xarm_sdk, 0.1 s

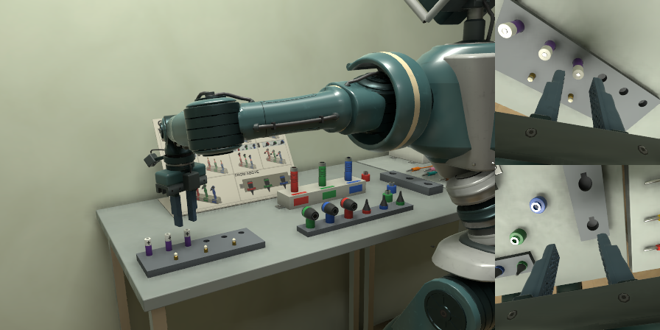R 389 -250 956, 0 0 -100, 1 -100 0, 46. L 354 508 884, 0 -1 -100, 35 -94 1, 30. Base. Camera -587 796 1248, 87 -42 -24, -44 -89 -5
right.set_servo_cartesian([388.7, -250.2, 955.9, 179.9, 0.1, 0.3])
right.set_gripper_position(352)
left.set_servo_cartesian([354.5, 507.9, 883.7, 179.6, 0.1, 20.6])
left.set_gripper_position(232)
base.move(0.0, 0.0, 0.0)

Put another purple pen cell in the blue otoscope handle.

right.set_servo_cartesian([388.8, -250.1, 955.6, 179.9, 0.1, 0.3])
left.set_servo_cartesian([355.6, 507.1, 877.7, 179.6, 0.1, 20.6])
base.move(0.1, 0.0, 0.0)
